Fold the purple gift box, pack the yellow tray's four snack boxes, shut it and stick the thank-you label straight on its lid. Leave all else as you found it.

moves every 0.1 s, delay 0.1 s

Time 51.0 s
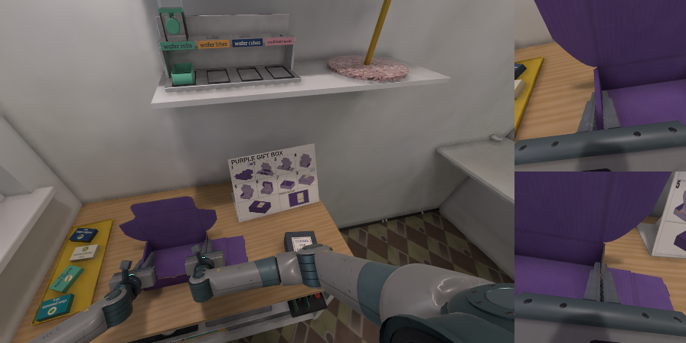C542 R448700361483555582598500521002e541642311 L392699346483556581598501520010e360624230

L501508503
L501508503
L501508502508498500500
hold
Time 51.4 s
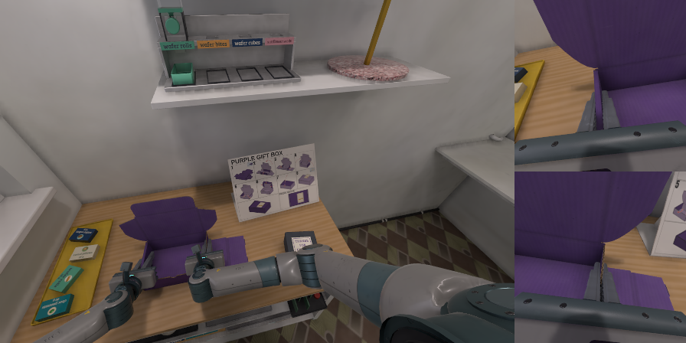C542 R448700360483555582598500520002e541642311 L392699346483554582598502519009e360624229

hold
R501500500500500500500
hold
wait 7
R501500500500500500540 L501509501508498500490
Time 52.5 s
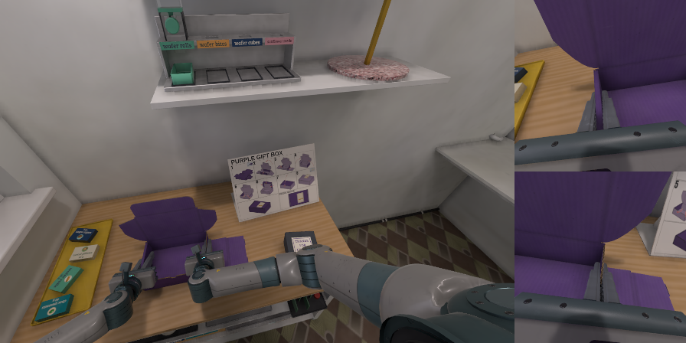C542 R448700360484555582598500520002e541642310 L392699346483554582598502519009e360624229

R500500500500500500540
R500500500500500500540
R500500500500500500521
hold
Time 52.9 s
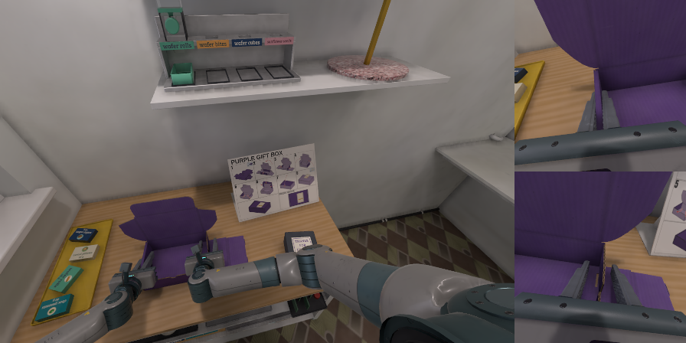C542 R448700360484556582598500520063e541642310 L392699346483553583598501519009e360624228

hold
R502493496501499500500 L500508501505498500500
R505479487500499500500 L500505500501499501500
R509462475498500500500e512499504 L500502500500500501500
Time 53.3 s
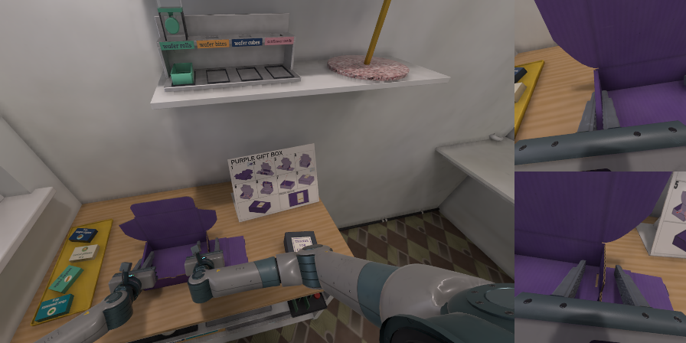C542 R448698358483555582598499521063e542642310 L392699346483555582598501519009e360624228

R514445463495502499500e511498505 L500501500500501502500
R526443455493502499500e517499504 L500501500501501501500
R545457453493501498500e532503499 L500501500501501498500
R561481451494501498500e547508491 L499501499502500496500
